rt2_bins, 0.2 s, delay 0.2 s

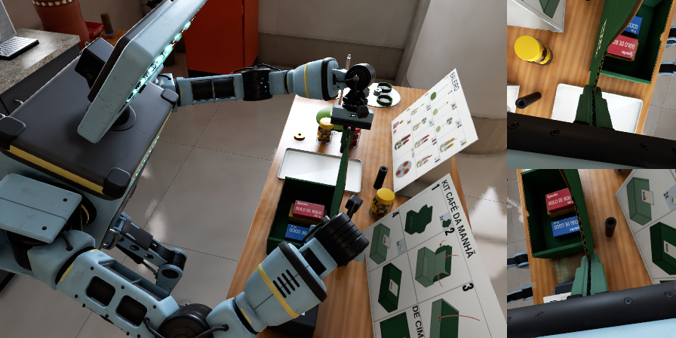R 625 -90 180, 6 53 -85, 99 -12 -1, 2. L 661 251 193, -4 -35 -94, -100 10 1, 2. Base. Camera 518 -577 856, -11 72 -68, 99 16 1

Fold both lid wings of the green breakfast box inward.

0 122 129 128 127 127 103 255 123 128 128 129 129 153 255 128 128 128
